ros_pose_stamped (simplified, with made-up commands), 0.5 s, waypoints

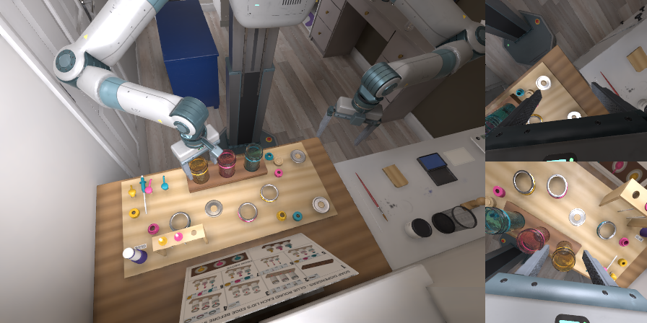R 478 -304 997, 0 0 -100, 47 -88 0, 86. L 449 198 1020, 0 0 -100, 42 91 0, 128. Base. Camera 838 -274 1656, -47 15 -87, 20 98 5
right_pose: {position: {x: 0.4776, y: -0.3038, z: 0.9972}, orientation: {x: -0.970, y: -0.242, z: 0.002, w: 0.002}}
right_gripper: {position: 0.0856}
left_pose: {position: {x: 0.4488, y: 0.1984, z: 1.0198}, orientation: {x: -0.216, y: -0.976, z: 0.000, w: 0.002}}
left_gripper: {position: 0.1280}
base: {forward: 0.0000, left: 0.0000, turn_left: 0.000}

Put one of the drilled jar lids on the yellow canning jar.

right_pose: {position: {x: 0.5764, y: -0.2873, z: 0.8864}, orientation: {x: -0.992, y: -0.130, z: -0.001, w: 0.001}}
left_pose: {position: {x: 0.4492, y: 0.1986, z: 1.0196}, orientation: {x: -0.216, y: -0.976, z: 0.000, w: 0.002}}
base: {forward: 0.0001, left: 0.0000, turn_left: 0.000}
